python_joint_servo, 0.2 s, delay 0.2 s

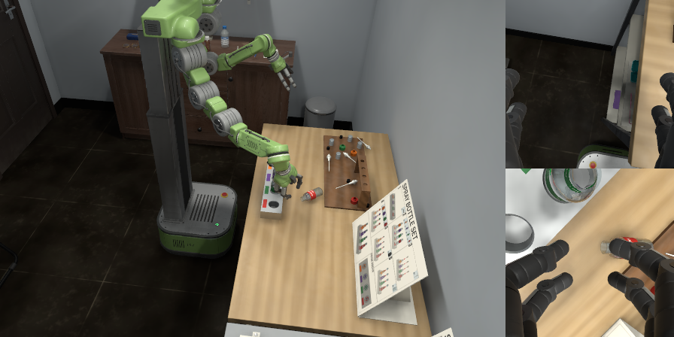R joints 44 34 27 40 70 -130 -43, 546 -514 105, 23 31 -92, 58 71 38, 37, tips 18 -27 147, 18 26 146, -18 26 147, -18 -26 147. L joints 0 -51 85 88 28 -105 131, 498 217 204, 58 9 -81, 15 -99 0, 126, tips 18 74 147, 18 -74 147, -18 -74 147, -18 74 147. Torso joints 765. Base. Camera 524 -1756 1254, -8 76 -65, 99 12 2
right.servo_j([0.767, 0.598, 0.476, 0.698, 1.224, -2.270, -0.747])
right.gripper.move(0.037)
right.move_thumb(0.018, -0.027, 0.147)
right.move_index(0.018, 0.026, 0.146)
right.move_middle(-0.018, 0.026, 0.147)
right.move_ring(-0.018, -0.026, 0.147)
left.servo_j([-0.008, -0.889, 1.485, 1.538, 0.482, -1.831, 2.280])
left.gripper.move(0.126)
left.move_thumb(0.018, 0.074, 0.147)
left.move_index(0.018, -0.074, 0.147)
left.move_middle(-0.018, -0.074, 0.147)
left.move_ring(-0.018, 0.074, 0.147)
torso.move(0.765)
base.move(0.000, 0.000, 0.000)

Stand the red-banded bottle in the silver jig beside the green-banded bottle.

right.servo_j([0.665, 0.686, 0.312, 0.766, 1.037, -2.223, -1.344])
right.move_ring(-0.018, -0.025, 0.147)
